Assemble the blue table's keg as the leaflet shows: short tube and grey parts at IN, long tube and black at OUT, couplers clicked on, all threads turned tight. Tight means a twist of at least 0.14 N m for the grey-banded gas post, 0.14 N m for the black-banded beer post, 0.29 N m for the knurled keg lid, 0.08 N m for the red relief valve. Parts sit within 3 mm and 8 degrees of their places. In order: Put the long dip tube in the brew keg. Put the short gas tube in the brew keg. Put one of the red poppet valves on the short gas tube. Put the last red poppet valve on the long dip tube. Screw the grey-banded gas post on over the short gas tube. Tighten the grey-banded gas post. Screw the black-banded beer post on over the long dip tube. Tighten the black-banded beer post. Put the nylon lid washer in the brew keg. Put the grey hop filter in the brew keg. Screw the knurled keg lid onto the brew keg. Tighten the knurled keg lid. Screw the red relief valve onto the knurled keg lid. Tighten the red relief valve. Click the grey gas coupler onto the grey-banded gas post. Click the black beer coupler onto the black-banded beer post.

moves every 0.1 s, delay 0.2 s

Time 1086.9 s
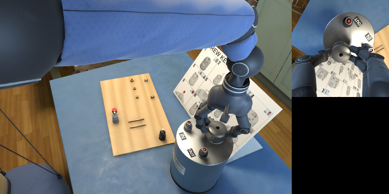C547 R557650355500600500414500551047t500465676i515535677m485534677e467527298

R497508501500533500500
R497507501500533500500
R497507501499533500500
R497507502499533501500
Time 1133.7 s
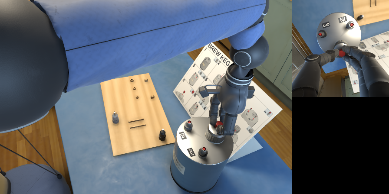C547 R556642354500600500508499600006t500486676i515513677m485516677e467532292

R499501502500513501500
R498501502500513500500
R498502501500513500500
R499501502500513500500
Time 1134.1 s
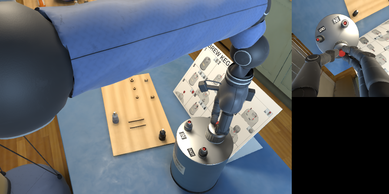C547 R556642354500600500529500596006t500485676i515513677m485516677e468534292

R499501502500513500500
R499501502500513500500
R499501502499514500500
R499501502499513500500
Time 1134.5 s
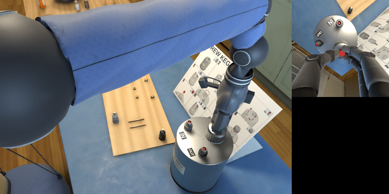C547 R556642354500600501549500587006t500486676i515513677m485516677e468537290

R499502502500513500500
R499501502500513500500
R499501502500513500500
R499502502500513500500
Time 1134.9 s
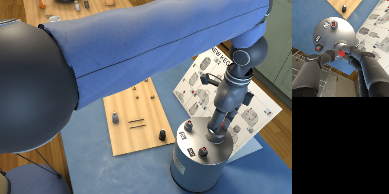C547 R556642354500600500564500577006t500486676i515513677m485516677e468538290

R499501502500513500500
R499501502499509500500
R499501502499506500500
R499501502500505500500
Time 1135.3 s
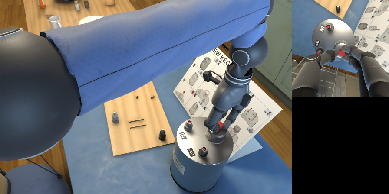C547 R555642354500600500577500563006t500485676i515513676m485516677e469540290

R499501501500504500500
R499501501500504500500
R499501502500505500500
R499501502500505500500
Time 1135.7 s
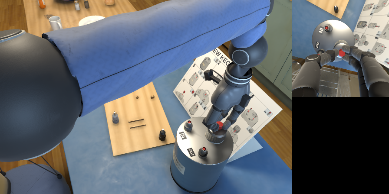C547 R555642354500600500581500559006t500486676i515513676m485516677e469541290

R499501501500504500500
R499502501500504500500
R499501501500505500500
R500501501500505500500
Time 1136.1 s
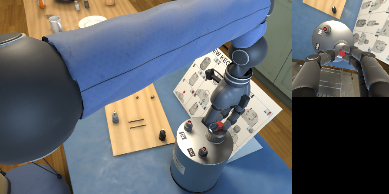C547 R555642354500600500584500554006t500486676i515513676m485516677e469541289

R500502502500505500500
R499502502499505500500
R499498501500498500500i500484494
hold
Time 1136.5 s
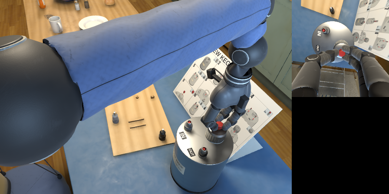C547 R555642355500600500588500547006t500485676i515513676m485516677e469542289

hold
hold
R499499501
R498498501
hold
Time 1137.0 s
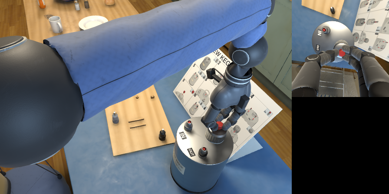C547 R555642354499600501587500550006t500486676i515513677m485516677e469542289

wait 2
Rt500518492i500488496m500485494
Rt500504498i500497499m500496499
Rt500499500i500501500m500501500
Rt500498500i500502500m500502500
Rt500497500i500504500m500503500
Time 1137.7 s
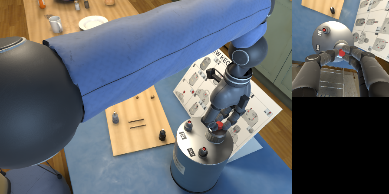C547 R555642354500600501587500550009t500484676i515514677m485517678e469542288

Rt500494500i500506500m500505500
Rt500488500i500514501m500512500
Ri500515501m500513500
Rt500493500i500510501m500507500
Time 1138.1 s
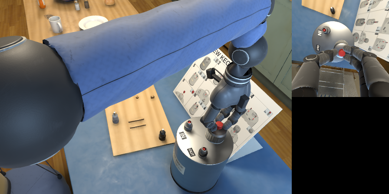C547 R555642355500600501587500550017t500480676i515518677m485521678e469542289

Ri500502500m500501500
R498496501m500497500
R499489501e499491507
R497482503e497480510
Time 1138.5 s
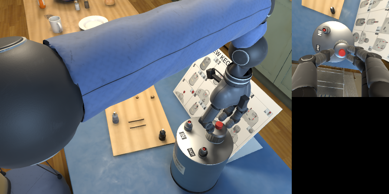C547 R555642354499600500587500550036t500471676i515529678m485530678e469542289

R489479507e495477507
R480482512500498500500e493475504
R469491518500494500500e491474501
R461499524500492500500e493483498
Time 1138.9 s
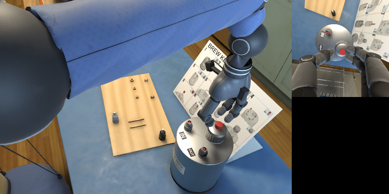C547 R553635356500600501587500550034t500471676i515528678m485528678e467534290

R455507526500490500500e497496495
R455512527500488500500e499503495
R456515527500488500500e501505497
R456517527500488501500e503507500
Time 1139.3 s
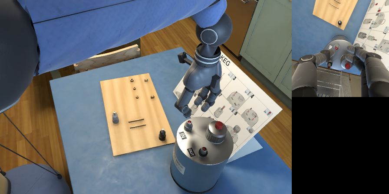C547 R534637368500600500578500563034t500471676i515528678m485528678e463525287

R456518527500488501500e504508502
R456520526501488501500e505509505
R457521526501488500500e505509505
R458522525500488500500e507511508
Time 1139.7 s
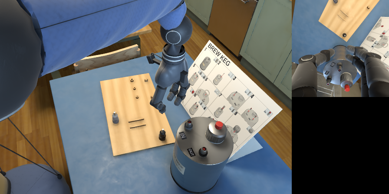C547 R518645377500600500567500574034t500471676i515528678m485528678e463526288

R458524525500488501500e508512511
R459525526500488501500e508512514
R459525525500488500500e508513515
R460526524501488500500e509515516
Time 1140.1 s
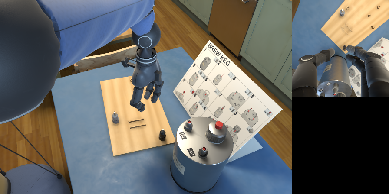C547 R500655388500600500553500585034t500471676i515528678m485528678e466529291

R461527524501488500500e511522516
R462530523500489501500e512527517
R464533522500489501500
R467533520500488500500
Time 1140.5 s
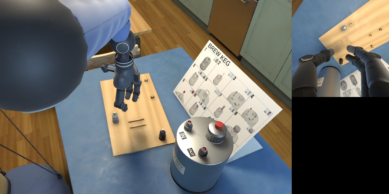C547 R483667398501600500537500593034t500471676i515528678m485528678e470535299

R473531516501490500500
R481527511501492500500
R489520506500494500500e504513510
R495512503
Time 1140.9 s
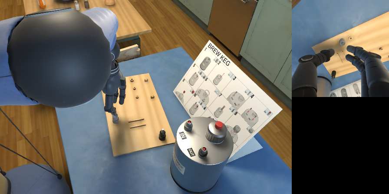C547 R471682406500600500522500598034t500471676i515528678m485528678e474545309

R498505501500499500500
hold
hold
hold
